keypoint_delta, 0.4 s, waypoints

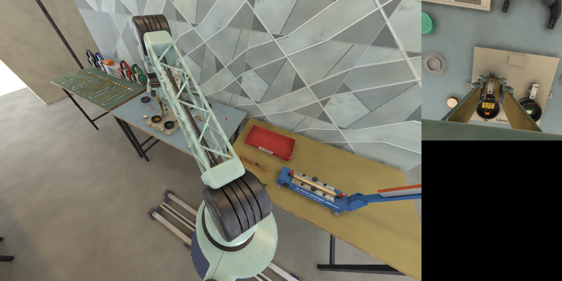R -402 746 996, 0 100 0, 85 0 -53, 15. Base. Camera 792, 0 75 66, 100 0 0

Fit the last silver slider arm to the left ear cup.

R501501500486500508511500491 B500500500
